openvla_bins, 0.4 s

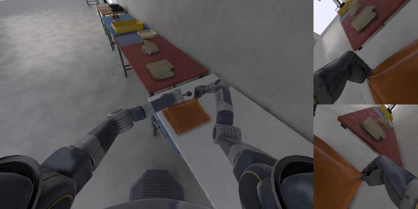R 315 -58 830, 0 62 78, -44 -71 56, 0, tips 14 37 125, 22 53 127, 2 51 126, -13 47 122, -27 49 109. L 85 -1 786, 0 62 78, 31 74 -59, 0, tips 16 -36 124, 22 -50 125, 3 -48 125, -13 -47 122, -27 -49 109. Base. Head 0 52. Camera 1482, 0 -62 -79

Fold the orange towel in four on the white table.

128 126 125 128 128 128 0 128 128 128 128 128 128 128 128 128 128 128 128 128 128 128 129 126 124 128 128 128 0 128 128 128 128 128 128 128 128 128 128 128 128 128 128 128 128 128 128 128 128
